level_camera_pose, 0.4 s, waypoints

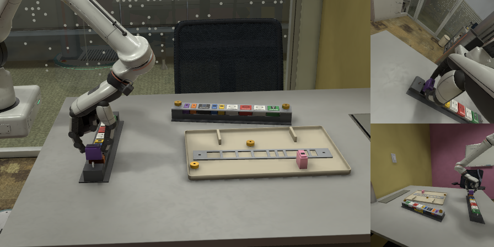R -272 653 1296, -1 100 0, -100 -1 0, 22, tips 20 37 176, 21 97 177, 9 64 89, -15 61 79, -31 59 72. Base. Camera 741, -1 41 91, 100 2 0
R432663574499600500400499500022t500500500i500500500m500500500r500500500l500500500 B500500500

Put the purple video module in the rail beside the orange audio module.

R433665573499600500400499499007t501516496i503485497l501500500
